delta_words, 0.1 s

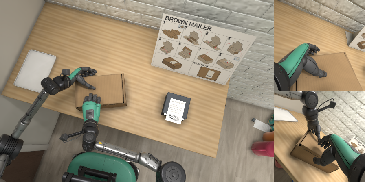R -215 909 167, -5 93 37, -9 -37 92, 50, tips 15 14 124, 21 80 125, 4 79 125, -13 80 122, -27 82 109. L -219 941 308, 77 62 -13, 10 -33 -94, 85, tips 12 3 124, 21 -97 126, 4 -97 126, -13 -97 122, -29 -99 105. Base. Camera 1874, 0 97 25, 100 0 0

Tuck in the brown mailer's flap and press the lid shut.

R down 21 away 2 close 1t500500500m500500500r500500500l500500500 L down 3 near 1 tipaway 0 close 4t499496501i500500500m500500500r501500500l498498498 B500500500
